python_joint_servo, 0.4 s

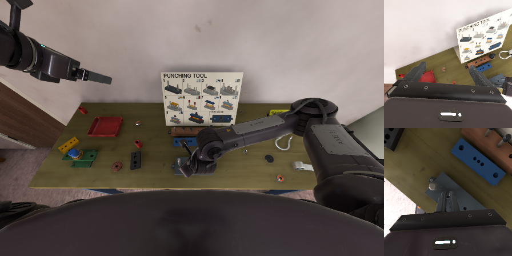R joints 73 24 -105 125 -64 -44 -43, 310 23 63, 28 28 -92, 70 -71 0, 8. L joints 22 105 11 129 -66 15 -69, 465 300 425, 64 -21 -74, -43 -89 -13, 110. Torso joints 774. Base. Head 0 57. Camera 123 2 652, 54 0 -84, 0 -100 0
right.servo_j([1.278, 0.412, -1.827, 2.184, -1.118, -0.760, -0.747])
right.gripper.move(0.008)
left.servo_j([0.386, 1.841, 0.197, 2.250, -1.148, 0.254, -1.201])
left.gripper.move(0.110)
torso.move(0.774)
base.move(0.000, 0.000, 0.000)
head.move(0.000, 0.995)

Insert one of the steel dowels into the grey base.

right.servo_j([1.257, 0.426, -1.854, 2.157, -1.059, -0.773, -0.810])
right.gripper.move(0.000)
left.servo_j([0.377, 1.847, 0.202, 2.246, -1.142, 0.257, -1.200])
head.move(0.002, 0.992)
